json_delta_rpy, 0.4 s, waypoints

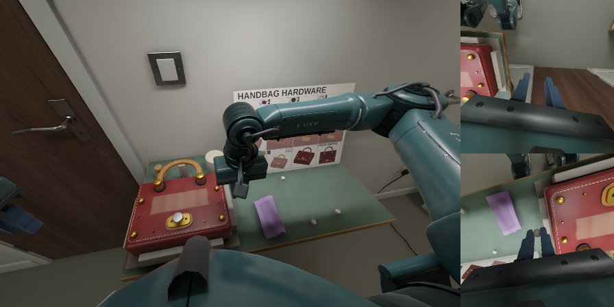R 342 -78 116, 0 -1 -100, -1 100 -1, 14. L 306 350 172, 0 1 -100, 16 99 1, 30. Base. Head -10 43. Camera 111 -15 478, 72 -13 -68, -18 -98 0

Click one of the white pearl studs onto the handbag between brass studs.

{"right": {"position": {"x": -4.3, "y": 53.4, "z": 20.6}, "rotation": {"roll": 0.2, "pitch": -0.1, "yaw": -0.1}, "grip": 0.00}, "left": {"position": {"x": 0.1, "y": -0.4, "z": 0.2}, "rotation": {"roll": -0.3, "pitch": 0.2, "yaw": -0.6}}, "base": {"forward": 0.4, "left": 0.4, "turn_left": 0.0}}
